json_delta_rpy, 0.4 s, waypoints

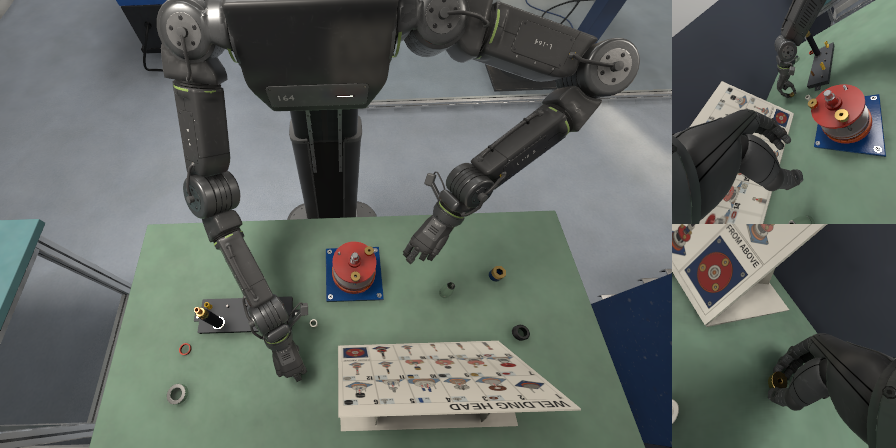R 569 -81 16, 0 0 -100, 94 35 0, 18, tips 12 22 105, 21 52 105, 5 53 105, -8 33 50, -18 33 45. L 343 217 203, 0 0 -100, -71 71 0, 37, tips 13 -15 104, 20 -64 106, 5 -64 105, -9 -34 55, -18 -33 50. Base. Camera 651 36 936, -46 -1 -89, 2 100 -2

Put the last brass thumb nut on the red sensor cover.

{"right": {"position": {"x": -0.7, "y": 0.2, "z": 31.9}, "rotation": {"roll": -0.1, "pitch": -0.3, "yaw": -0.1}, "grip": 0.04, "thumb": {"thumb_x": 2.0, "thumb_y": 13.9, "thumb_z": -4.0}, "index": {"index_x": -2.3, "index_y": -8.5, "index_z": -2.6}, "middle": {"middle_x": -0.1, "middle_y": -4.4, "middle_z": -1.7}, "ring": {"ring_x": 0.0, "ring_y": 1.0, "ring_z": -2.0}, "little": {"little_x": 0.1, "little_y": 1.0, "little_z": -1.3}}, "left": {"thumb": {"thumb_x": -0.1, "thumb_y": -0.1, "thumb_z": 0.0}, "index": {"index_x": 0.0, "index_y": -0.4, "index_z": -0.7}, "middle": {"middle_x": -0.1, "middle_y": 0.9, "middle_z": -0.1}, "ring": {"ring_x": 0.0, "ring_y": 0.0, "ring_z": 0.2}, "little": {"little_x": 0.1, "little_y": 0.0, "little_z": -0.2}}, "base": {"forward": 0.2, "left": -0.6, "turn_left": 0.0}}
